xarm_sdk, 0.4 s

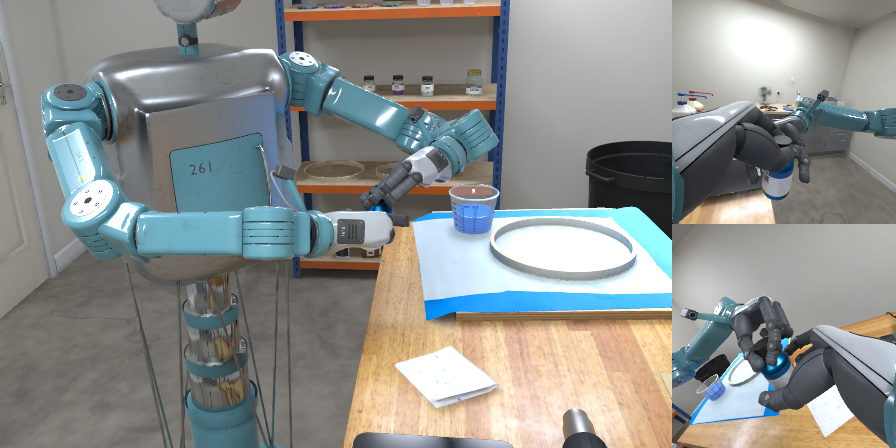R 539 50 257, -56 74 -36, 79 61 2, 37, tips 19 10 125, 21 83 125, 5 40 64. L 534 39 294, -37 -74 -56, -73 61 -31, 0, tips 26 -40 122, 17 -54 123, 6 -45 69. Camera 1312 -589 660, -75 54 -37, 60 80 -4
right.set_servo_cartesian([538.7, 49.7, 256.7, 177.2, -68.6, 130.1])
right.set_gripper_position(324)
right.move_thumb(18.9, 10.1, 124.7)
right.move_index(21.3, 82.9, 125.4)
right.move_middle(5.5, 40.4, 63.9)
left.set_servo_cartesian([534.5, 38.7, 294.3, -151.5, -50.1, -152.2])
left.set_gripper_position(0)
left.move_thumb(26.1, -39.9, 121.8)
left.move_index(17.1, -53.7, 122.7)
left.move_middle(6.3, -45.4, 69.0)

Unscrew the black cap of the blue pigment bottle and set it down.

right.set_servo_cartesian([536.7, 52.3, 257.2, 177.1, -68.6, 130.2])
right.set_gripper_position(311)
right.move_thumb(19.3, 12.6, 124.7)
right.move_index(21.3, 79.3, 125.4)
right.move_middle(5.5, 40.8, 64.6)
left.set_servo_cartesian([534.7, 38.8, 294.3, -151.5, -50.0, -152.1])
left.move_thumb(21.6, -76.7, 99.4)
left.move_index(24.1, -21.8, 102.0)
left.move_middle(6.1, -45.4, 76.5)
